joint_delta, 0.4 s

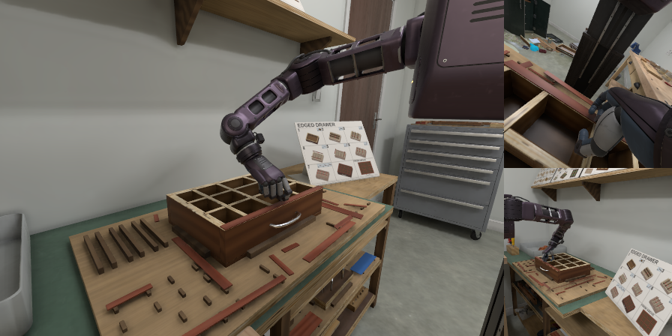R joints 84 7 -122 76 128 -78 -109, 373 -8 105, -4 -21 -98, -98 18 0, 17, tips 13 18 91, 14 60 91, 5 36 61, -8 34 52, -18 32 47. Torso joints 733. Base. Camera 106 458 322, 57 -78 -25, -81 -59 0

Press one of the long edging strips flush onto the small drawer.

R486495498482493501492501t501500500i500500500m500500500r500500503l501500502 B500500500
